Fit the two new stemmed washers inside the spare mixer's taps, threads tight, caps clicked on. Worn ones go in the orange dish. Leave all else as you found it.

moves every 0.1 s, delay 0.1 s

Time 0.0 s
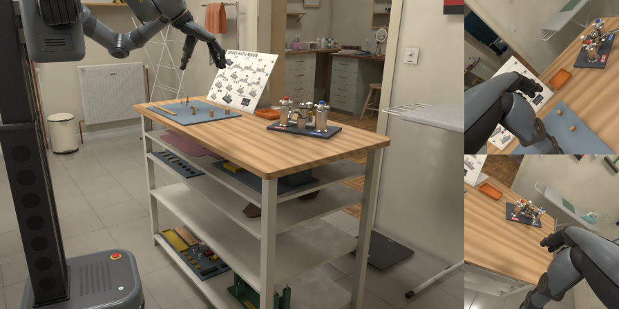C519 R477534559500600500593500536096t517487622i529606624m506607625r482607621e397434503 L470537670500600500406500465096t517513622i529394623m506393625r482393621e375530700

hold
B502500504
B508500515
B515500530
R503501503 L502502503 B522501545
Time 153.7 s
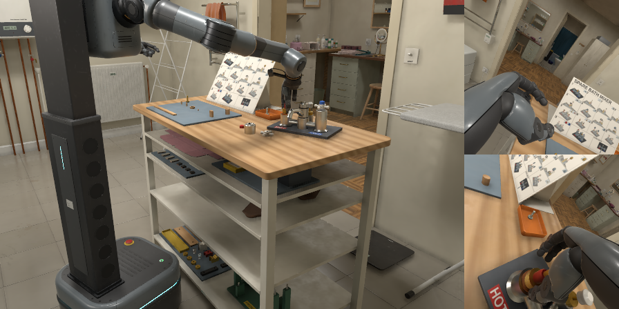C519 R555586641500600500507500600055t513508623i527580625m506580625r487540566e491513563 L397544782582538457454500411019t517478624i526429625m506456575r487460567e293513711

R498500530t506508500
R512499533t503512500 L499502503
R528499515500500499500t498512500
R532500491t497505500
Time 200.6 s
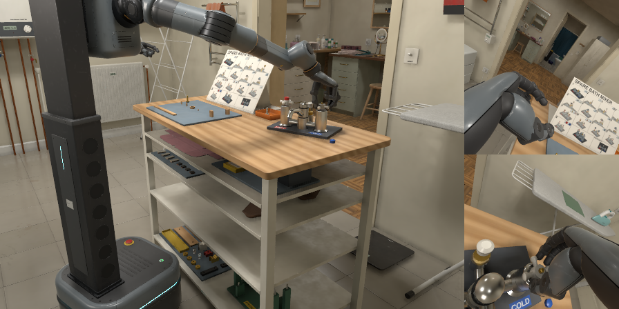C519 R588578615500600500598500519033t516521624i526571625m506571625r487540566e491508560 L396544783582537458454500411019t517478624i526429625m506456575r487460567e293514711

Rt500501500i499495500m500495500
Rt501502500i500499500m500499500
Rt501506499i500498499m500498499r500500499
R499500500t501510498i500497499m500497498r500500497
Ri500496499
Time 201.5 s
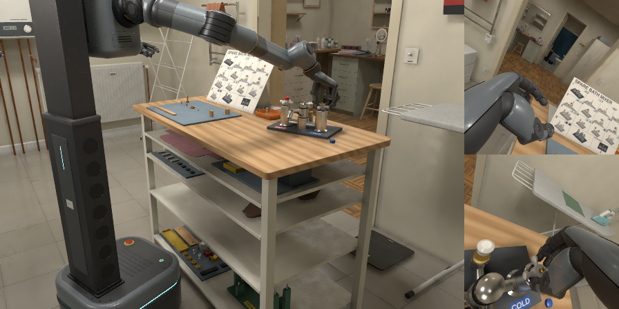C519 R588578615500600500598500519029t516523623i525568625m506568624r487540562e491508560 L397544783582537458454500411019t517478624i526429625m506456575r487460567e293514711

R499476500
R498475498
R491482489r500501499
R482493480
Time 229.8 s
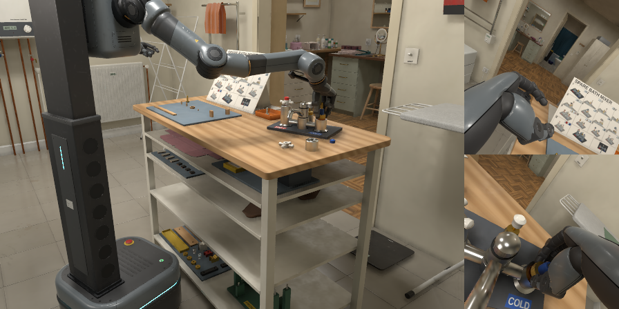C519 R586587615500600501572499570020t517526623i525562624m506564625r487542557e484534577 L396544783582537458454500411019t517478624i526429625m506456575r487460567e293514711

Rt500499500i500501500m500501500
R501501498500501501500t500499500i500501500m500502500
R501501498500502501500t500499500i500502500m500502500
R501500499500503500500t500498500i500502500m500503500
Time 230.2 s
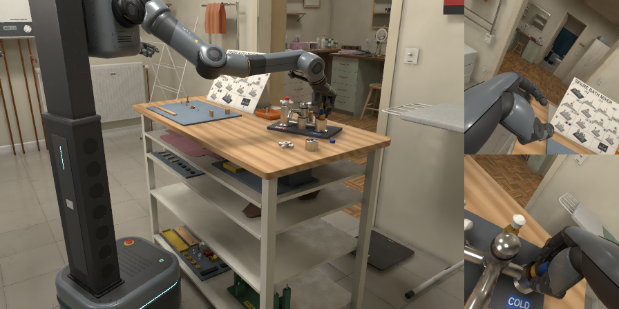C519 R587587615500600500573500568025t517523623i525564625m506566625r487542557e484535577 L396545783582537458454500411019t517478624i526429625m506456575r487460567e293514711

R500500500500505500500t500494500i501508500m500508500r500499503
R499500502500506500500t500488499i502516499m500512499r500499505
R498501510500506500500t500491500i501513500m500511499r500498506
R498501518500506500500t500496500r500499506
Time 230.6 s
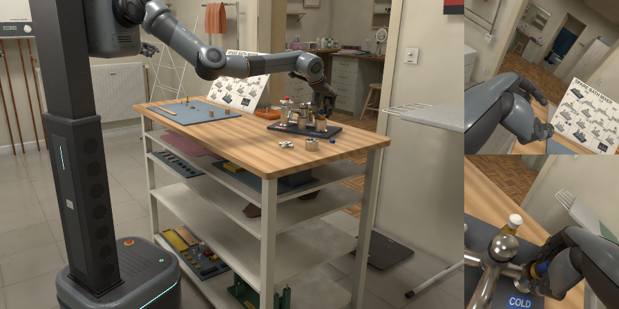C519 R587587615500600500578500563039t517517623i526573624m506574625r487541560e483536576 L397544783582537458454500411019t517478624i526429625m506456575r487460567e293514711

R505500523500506499500r500500505
R512500522500506499500
R510501505
R505500487500501500500
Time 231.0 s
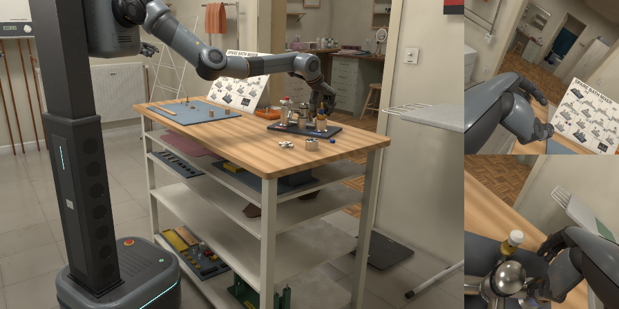C519 R589588624500600500583500556050t517513623i527580625m506580624r487540566e484536583 L396544783582537458454500411019t517478624i526429625m506456575r487460567e293514711

R504499478
R508499477
R517500483t494501500
R525500492 L503500499
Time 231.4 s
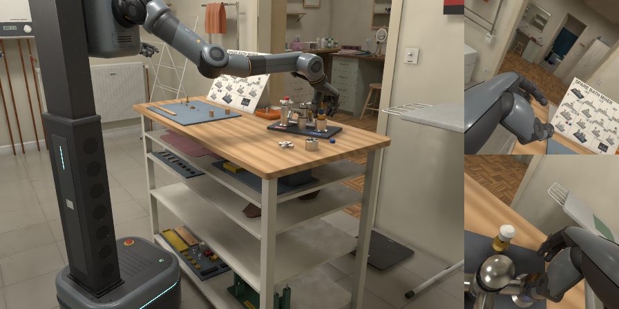C519 R590588618500600500584500555054t523509624i527580625m506580624r487540566e486535582 L396545783583537458454500411019t517478624i526429625m506456575r487460567e293514711

R525501507t493511500
R519501520500499500500t497513500 L502501501
R511500526t500511500
R496499523t501508500 L496501502
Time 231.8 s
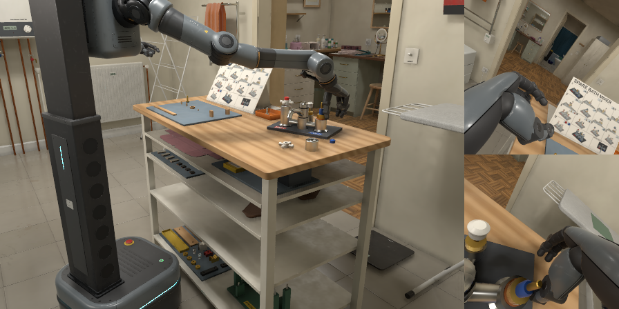C519 R600588618499600501584500555052t513512623i527580625m506580624r487540566e494523594 L397544782582538457454500411019t517478624i526429625m506456575r487460567e293514711

R486497515t503500500
R481500507t503496500 L500498498
R481500497 L502497497
R482501483
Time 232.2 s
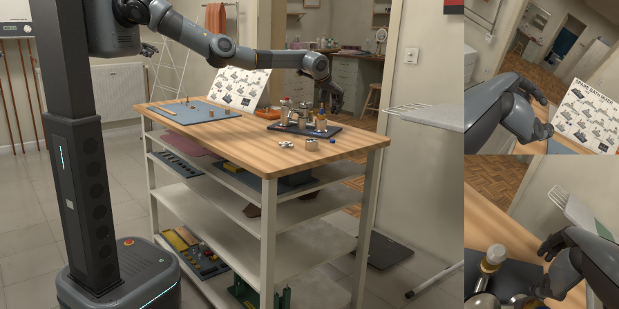C519 R595587627500600500583500555047t516516623i527580625m506580624r487540566e490530592 L396545783583537458454500411019t517478624i526429625m506456575r487460567e293514711

R488500475
R499500474t498497500
R511500477t495496500 L501500499
R522501485t492497500
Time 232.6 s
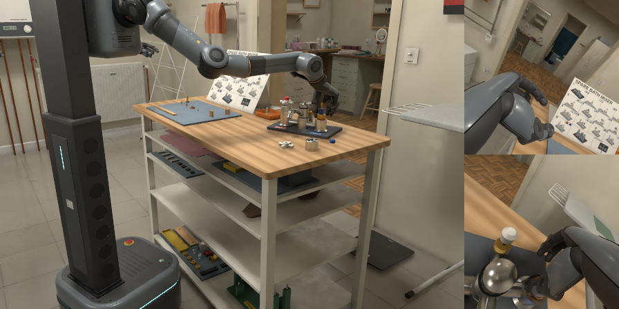C519 R590588620500600500583500555049t524515624i527580625m506580624r487540566e485535583 L396545784583537458454500411019t517478624i526429625m506456575r487460567e292514711

R526501496
R522500510t492512500
R516501522t497513500 L501501502
R509499525t500511500
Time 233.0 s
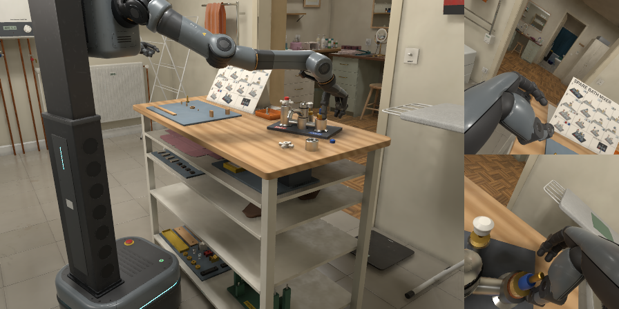C519 R598588616499600500584501555057t514507623i527580625m506580624r487540566e492526591 L397544782582538457454500411019t517478624i526429625m506456575r487460567e293514711

R496500522500499500500t502509500 L496501502
R488499514500500499500t503501500e484532491
R485499505t503497500e479538486
R486499502 L502498497
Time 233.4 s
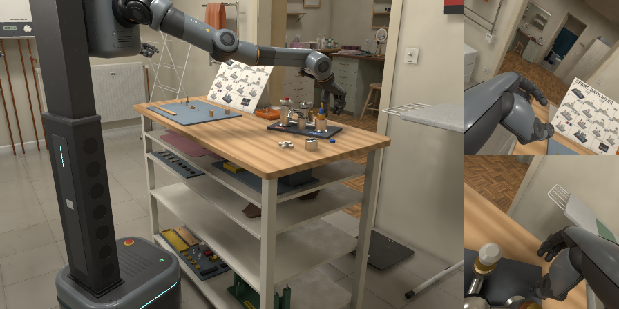C519 R598588627499600500583500556046t514517623i527580625m506580624r487540566e493526597 L396545784583537458454500411019t517478624i526429625m506456575r487460567e293514711

R490500504
Rt501499500
hold
hold
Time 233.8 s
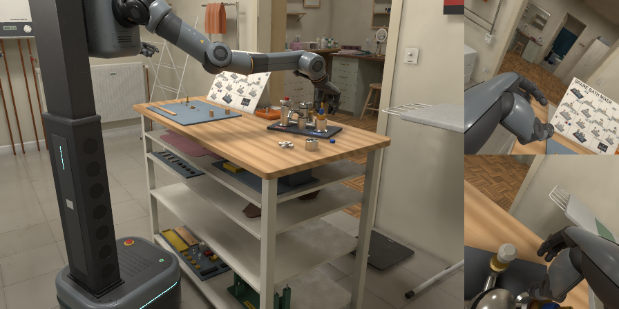C519 R593588627500600500583500555050t516514623i527580625m506580624r487540566e488533594 L396544783582537458454500411019t517478624i526429625m506456575r487460567e293514711

hold
hold
R500500499
hold
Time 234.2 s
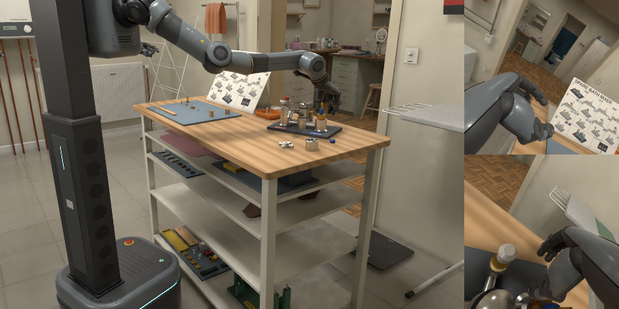C519 R594588627500600500583500555050t517514623i527580625m506580624r487540566e488533594 L396544783582537458454500411019t517478624i526429625m506456575r487460567e293514711

hold
hold
hold
R492499486
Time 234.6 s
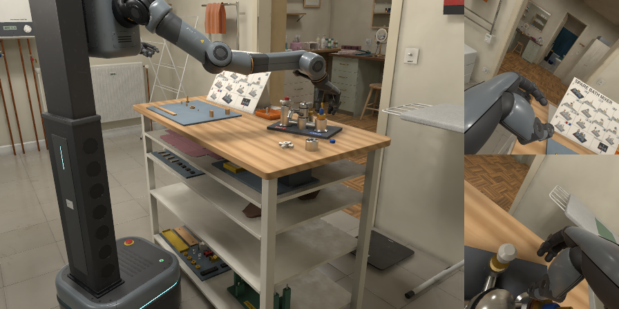C519 R594588627500600500583500555050t517514623i527580625m506580624r487540566e488533594 L396545783582537458454500411019t517478624i526429625m506456575r487460567e293514711

R486498473
R493499472
R505500475
R518501483t493497500
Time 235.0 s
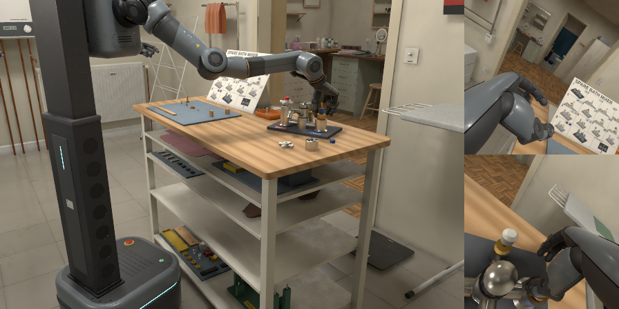C519 R590587620500600501583500555048t523516623i527580625m506580624r487541566e484538587 L396545783583537458454500411019t517478624i526429625m506456575r487460567e293514711

R525501492 L504500499
R524500504500500500500t491509500
R518500515t496512500 L503500501
R511500525500499500500t499509500 L498500502
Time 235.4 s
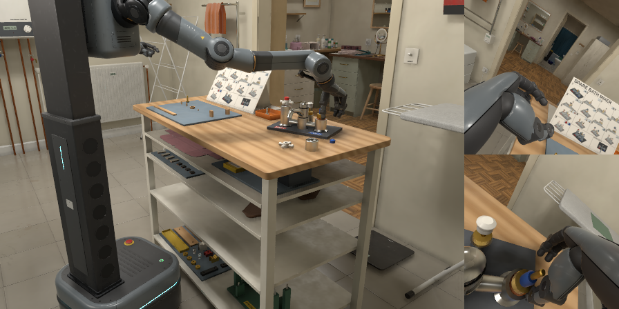C519 R598588615499600500584500555056t514508623i527580625m506580624r487541566e491528592 L397544782582537457454500411019t517478624i526429625m506456575r487460567e293514711

R503499527500498499500t501507500 L495501502
R495498520t503502500e496508512
R491499504499501499500t503498500e485532497
R490500495t503497500e483533490 L502498498
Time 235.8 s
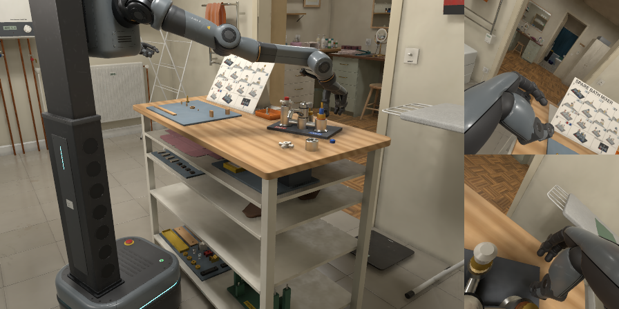C519 R599587626500600501582500557047t514517623i527580625m506580624r487541566e495521602 L396545784583537458454500411019t517478624i526429625m506456575r487460567e293514711

R489501501500501500500e485525491
R487500506
R484499495t500499500
R483499479
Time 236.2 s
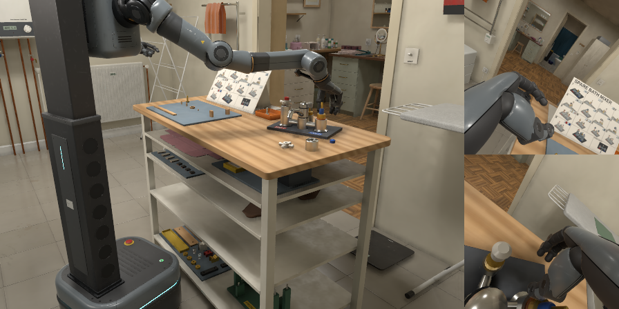C519 R594587626500600500584500555049t517514623i527580625m506580624r487541566e488533599 L397544783582537458454500411019t517478624i526429625m506456575r487460567e293514711

R492500472
R505500475
R517500483
R525501492t493503500 L503500499
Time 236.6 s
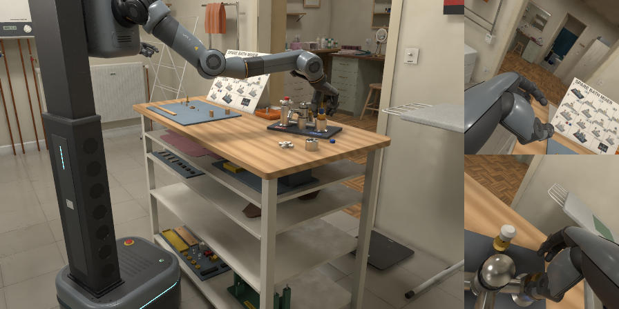C519 R590587618500600500584500555054t522510624i527580625m506580624r487541566e484538592 L396544783583537458454500411019t517478624i526429625m506456575r487460567e293514711

R523500504t494509500
R517500515t497511500 L502501501
R511500523500499500500t500510500
R507498524t503508500e517461522 L497501501
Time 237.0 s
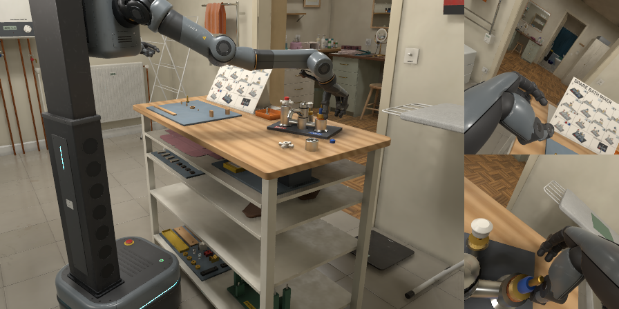C519 R599588617499600500584500555053t512510623i527580625m506580624r487541566e492526597 L397544783582538457454500411019t517478624i526429625m506456575r487460567e293514711

R500498523500498499500t504504500e504489512 L497500501
R494498507500501499500t503499500e488525502
R490500496t502496500e482537495 L502499498
R489500496500502500500e483531493
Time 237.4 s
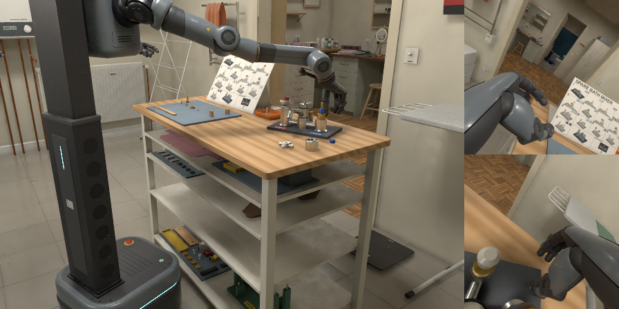C519 R599587627500600500582500557046t516518623i527580625m506580624r487541566e494522603 L396545784583537458454500411019t517478624i526429625m506456575r487460567e293514711

R488500505e486524495
R486500502
R484500488
R486499476 L499500500
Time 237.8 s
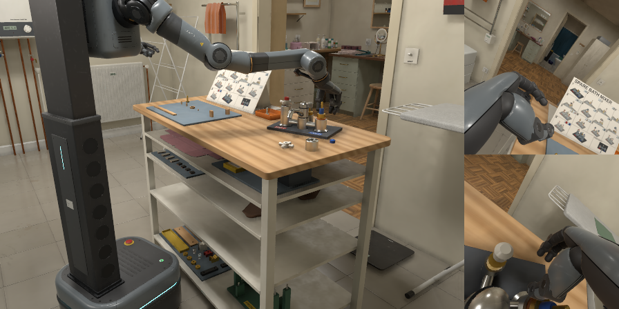C519 R594587626500600500583500555050t517514623i527580625m506580624r487541566e487534600 L397544783582537458454500411019t517478624i526429625m506456575r487460567e293514711

R497499474
R510500478
R521501487t493499500
R525501496t492505500 L504500499
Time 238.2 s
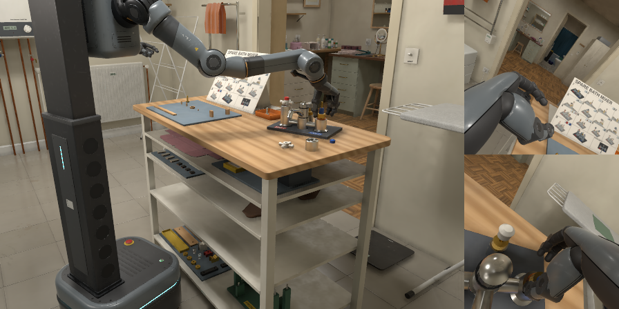C519 R592587616499600500584500555058t522506623i527580625m506580624r487541566e487535596 L395545783583537458454500411019t516478624i526429625m506456575r487460567e293514711

R521500506t493512500 L504500500
R514500515t498513500
R509499522500499500500t501511500
R506498522t502507500e517461517 L496501502
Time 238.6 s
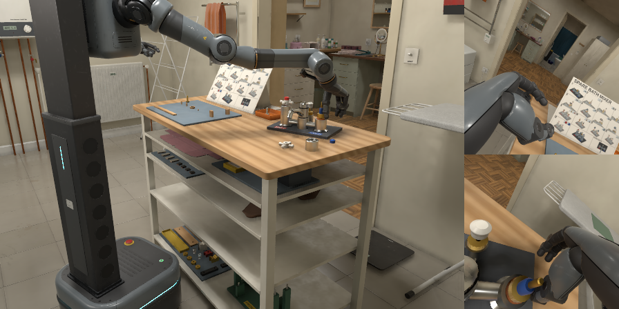C519 R599588617499600500584500555051t512512623i527580625m506580624r487541566e493525599 L398544783582538457454500411019t517478624i526429625m506456575r487460567e293514711

R500497521500498499500t503503500e504488510 L496500501
R495499506500500499500t503497500e488524502
R491501497500503500500t502495500e482537497 L502499498
R489501497e483531494
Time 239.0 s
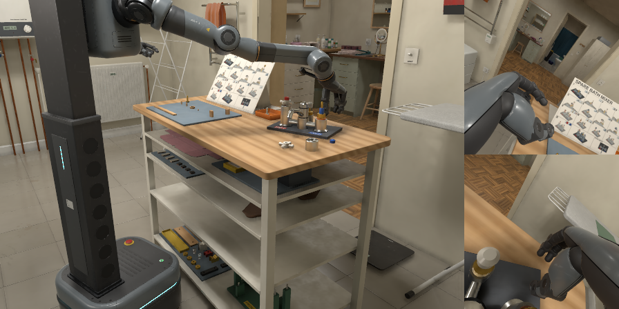C519 R599587627500600501582500557046t515518623i527580625m506580624r487541566e494522604 L396545784583537458454500411019t517478624i526429625m506456575r487460567e292514711

R488500504t501498500 L502499499
R487500504
R485499491 L499501501
R485499477
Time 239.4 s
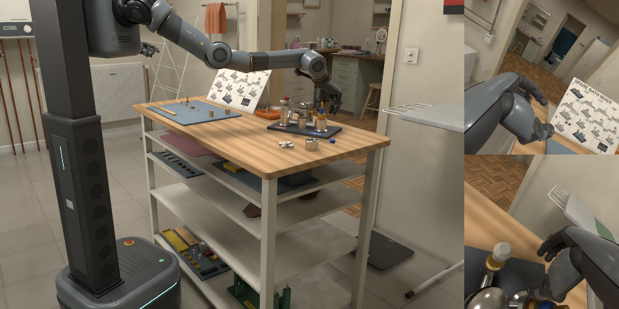C519 R593587626500600500584500555050t517514623i527580625m506580624r487541566e485536600 L397545783582537457454500411019t517478624i526429625m506456575r487460567e293514711

R495499474
R507500477
R519500485t493498500
R525500493t492502500 L503499499
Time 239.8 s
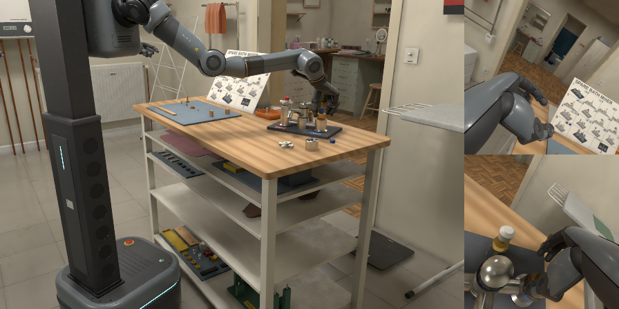C519 R590587618499600500584500555053t524510623i527580625m506580624r487541566e484538597 L396545783583537458454500411019t517478624i526429625m506456575r487460567e293514711

R523500503t491510500
R517500514t496514500 L503500500
R511500522500499499500t499513500
R507498523500499499500t502510500e516463517 L496501502
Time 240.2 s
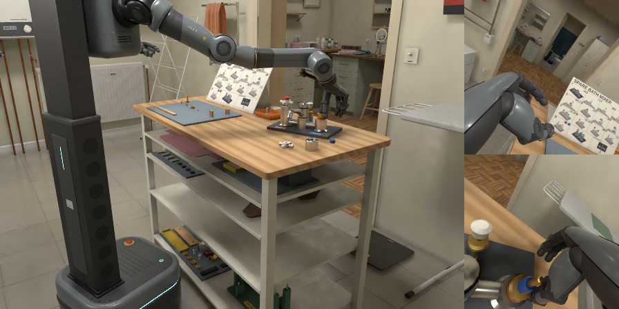C519 R599587617499600500584501555054t512509623i527580625m506580624r487541566e493525600 L398544782582538457454500411019t517478624i526429625m506456575r487460567e293514711

R501497522500498499500t503505500e507483511
R495497510500500499500t503498500e491519505
R490502499500502500500t503495500e482537501
R489502494e483533496 L502499499
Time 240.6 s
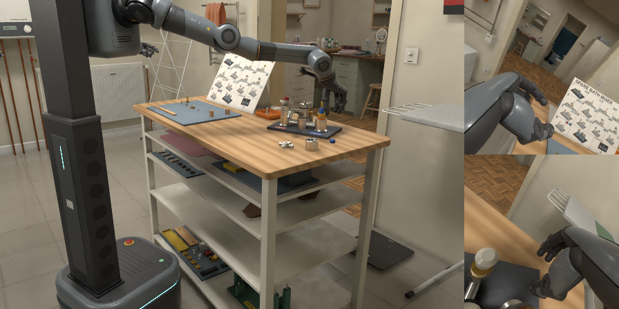C519 R599586627500600500582500557045t515518623i527580625m506580624r487541566e495520605 L396545783583537458454500411019t517478624i526429625m506456575r487460567e292514711

R489500503e485524497
R488499506 L501501500
R485499494 L499501501
R484499478
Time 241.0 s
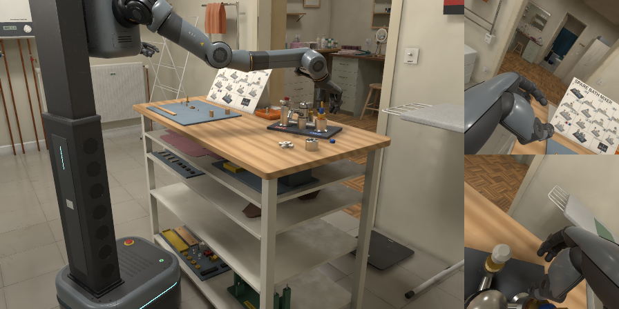C519 R594587626500600500584500555050t517514623i527580625m506580624r487541566e487533604 L397544783582537458454500411019t517478624i526429625m506456575r487460567e293514711

R492500472 L500499499
R504501475
R517501483
R525501491t492501500
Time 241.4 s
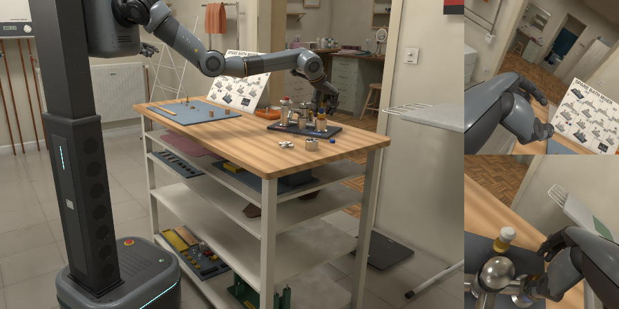C519 R590587618500600500584500555052t523512623i527580625m506580624r487541566e484538599 L396545783583537458454500411019t517478624i526429625m506456575r487460567e293514711

R524500501t492509500 L504500499
R517500513t495513500 L503500500
R511499519t499512500
R507498525500498500500t502509500e517462513 L497501502
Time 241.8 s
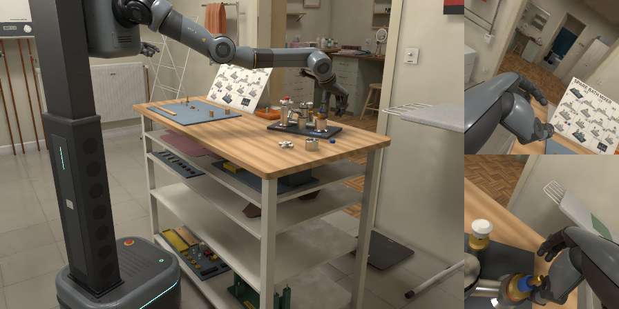C519 R599587616500600500584500555054t512510623i527580625m506580624r487541566e492526600 L397544782582538457454500411019t517478624i526429625m506456575r487460567e293514711

R503497523t503505500e512470511 L496501501
R498497512500500499500t503499500e496506508
R493500501500501499500t503496500e484531505 L501499499
R490503493500503500500e482533503 L503499499
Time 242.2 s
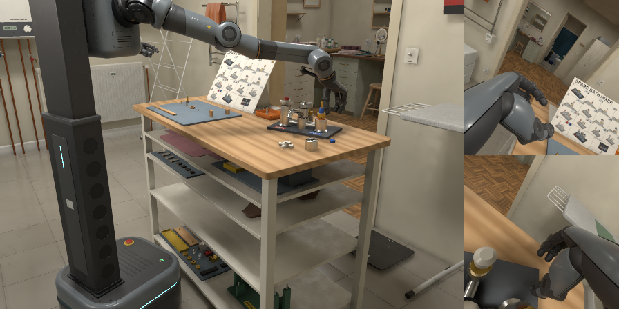C519 R599586627500600500582500557046t515517623i527580625m506580624r487541566e493522606 L396545783583537458454500411019t516478624i526429625m506456575r487460567e293514711

R489501499
R488500505
R487499502
R484499487 L499500500
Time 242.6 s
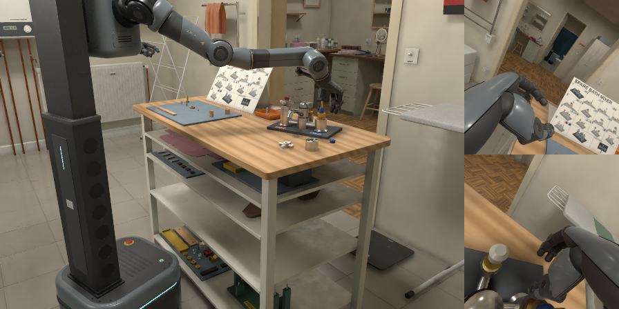C519 R595587626500600500584500555049t517514623i527580625m506580624r487541566e488531607 L397544783582537458454500411019t517478624i526429625m506456575r487460567e293514711

R487499475
R497501474
R510501478t497497500
R521501488t493499500
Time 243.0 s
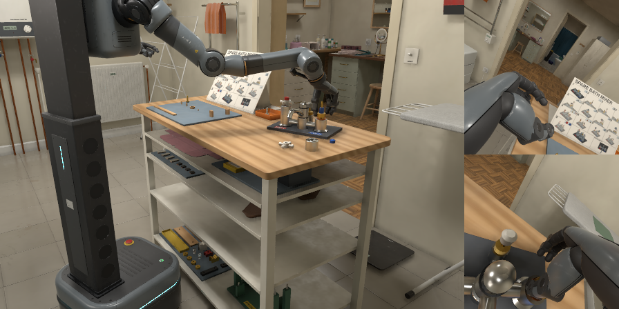C519 R590586619500600500584500555050t522514623i527580625m506580624r487541566e483538603 L396545783583537458454500411019t517478624i526429625m506456575r487460567e293514711

R525501495t492505500
R520501504t493512500 L504500500
R513500512t498514500
R508499515t500510500
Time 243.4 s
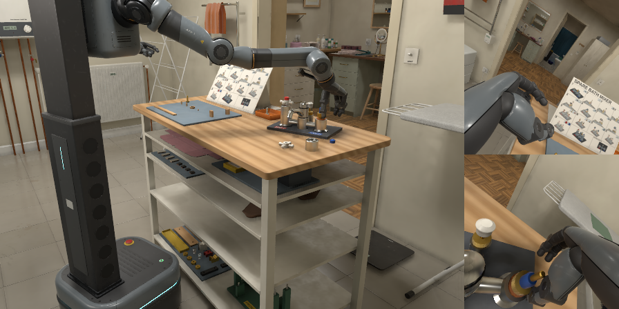C519 R598587615500600500584500555055t514509623i527580625m506580624r487541566e492527602 L397544783582537457454500411019t517478624i526429625m506456575r487460567e293514711

R506496521500498499500t502506500e513473507 L496501501
R505497517500499499500t503500500e513471506
R502499514500499500500t503496500e503491503
R496500506500500500500e489523503 L502499499
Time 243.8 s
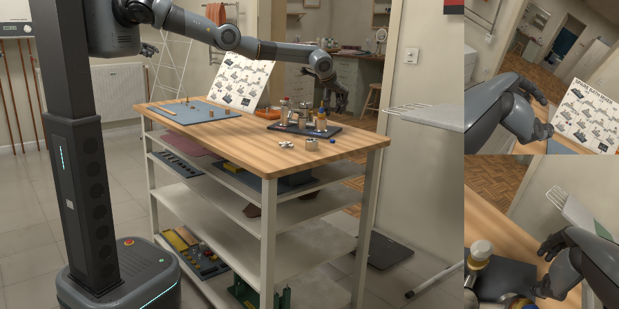C519 R600586624500600500583500556046t515518623i527580625m506580624r487541566e497515605 L396545783583537458454500411019t517478624i526429625m506456575r487460567e293514711

R490503500500502500500e482536505
R487502496e482531505
R487500503e484524504
R487500506
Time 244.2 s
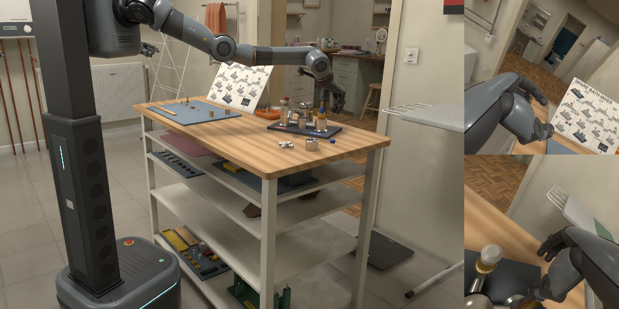C519 R597587626500600500583500555050t516514623i527580625m506580624r487541566e491527607 L396544783582537458454500411019t517478624i526429625m506456575r487460567e293514711

R486500494
R484500478
R492500472
R503500476 L500499499
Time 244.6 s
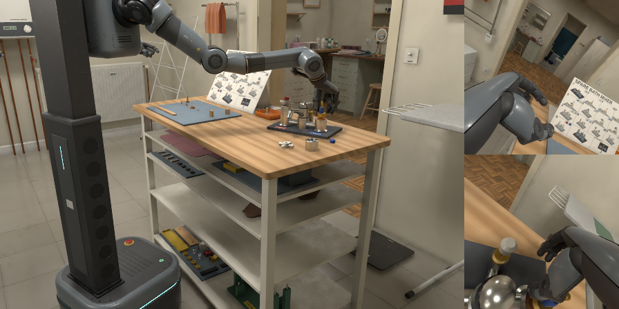C519 R591586622500600500584500555049t518514623i527580625m506580624r487541566e484537606 L396545783582537458454500411019t517478624i526429625m506456575r487460567e293514711

R513500482t495500500
R519501490t495504500
R514501492t498507500
R502500491t500507500
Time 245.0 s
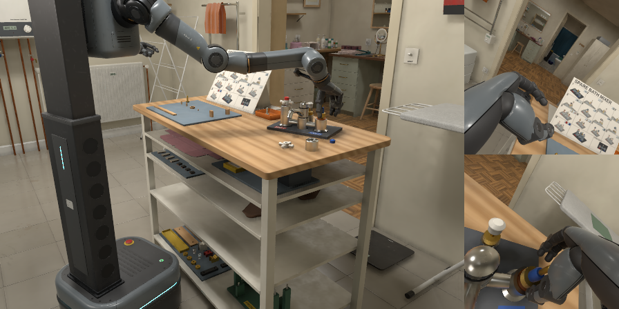C519 R594587614500600500584500555055t515508623i527580625m506580624r487541566e487533602 L396544783582537457454500411019t517478624i526429625m506456575r487460567e293514711

R485498498t501503500
R472498507t501500500
R477500508
R491500503t501499500
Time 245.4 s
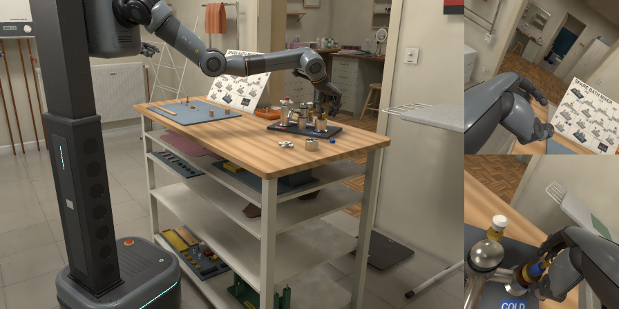C519 R587586614500600500583500555049t516514623i527580625m506580624r487541566e480542602 L396544783582537458454500411019t517478624i526429625m506456575r487460567e293514711

hold
R501502500
hold
hold
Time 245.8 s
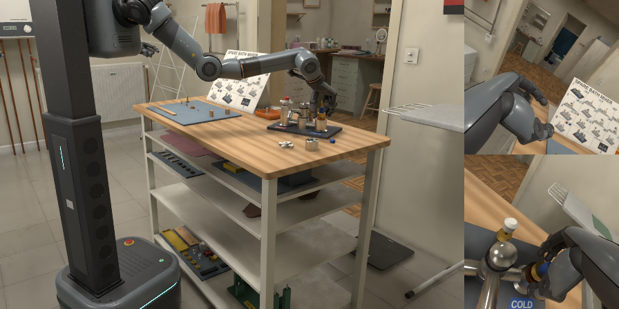C519 R587587615500600500583500555050t517514623i527580625m506580624r487541566e480542602 L397545783582537458454500411019t517478624i526429625m506456575r487460567e293514711

hold
R498499501
hold
hold
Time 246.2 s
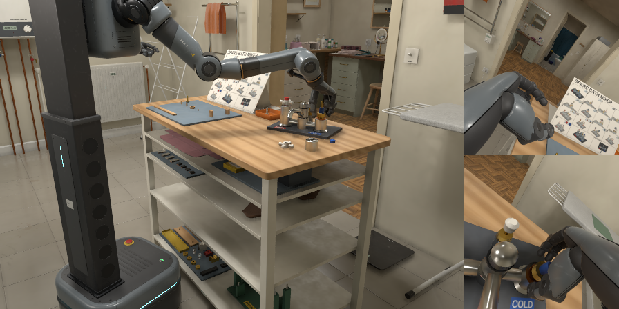C519 R586586615500600500583500555050t517514623i527580625m506580624r487541566e480542602 L396544783582537458454500411019t517478624i526429625m506456575r487460567e293514711

hold
R501499499t500502500i500498500m500499500
Rt500507500i499493500m500493500
R500500499t500512500i499488500m500488500
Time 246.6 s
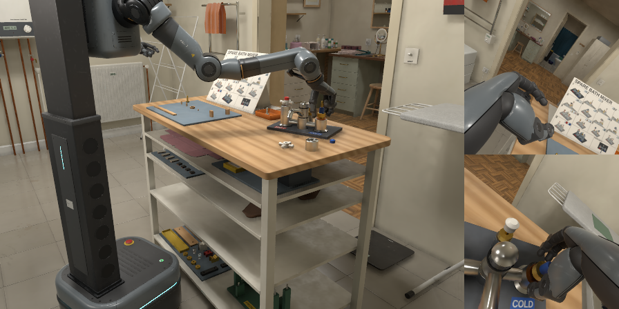C519 R586586615500600500583500555048t517515623i526579625m506580624r487541566e480542602 L396544783582537458454500411019t517478624i526429625m506456575r487460567e293514711

Rt500511500i499488500m500489500
Rt500510500i499489500m500488500
Rt500508500i500495500m500495500
Rt500499500m500499500
